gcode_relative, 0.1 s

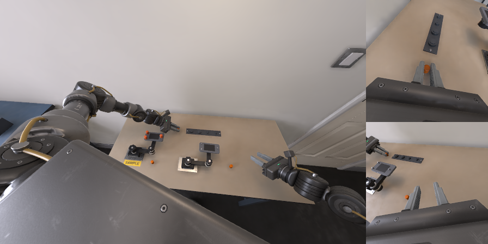R 498 -198 112, 53 62 -57, 77 -64 1, 34. L 538 269 19, 33 -72 -60, -91 -41 0, 15. Head 25 52. Camera 119 32 701, 56 26 -78, 43 -90 0

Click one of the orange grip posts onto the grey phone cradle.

T2 G91 G1 X-0.8 Y-0.4 Z7.8 A0.0 B0.0 C0.0 S6.9
